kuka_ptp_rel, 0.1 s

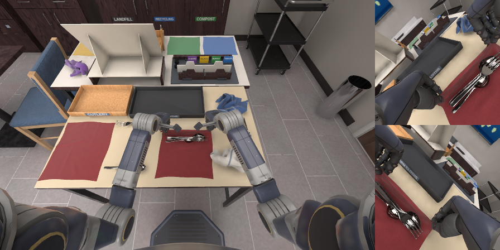R joints 25 18 -46 89 6 -65 11, 522 -104 58, 0 0 -100, 98 21 0, 0, tips 15 38 125, 21 49 125, 4 47 125, -12 47 122, -28 49 110. L joints -10 13 -3 88 0 -65 1, 517 103 48, -2 0 -100, -98 20 2, 0, tips 15 -41 125, 21 -54 126, 4 -50 126, -13 -47 122, -28 -49 110. Torso joints 708. Base. Head 0 56. Camera 105 0 707, 56 0 -83, 0 -100 0

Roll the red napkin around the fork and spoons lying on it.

R: PTP_REL {A1 0.76, A2 -1.34, A3 0.06, A4 1.20, A5 -0.34, A6 0.74, A7 -0.69}
L: PTP_REL {A1 -0.10, A2 -0.86, A3 -0.09, A4 1.25, A5 -0.25, A6 0.06, A7 0.18}
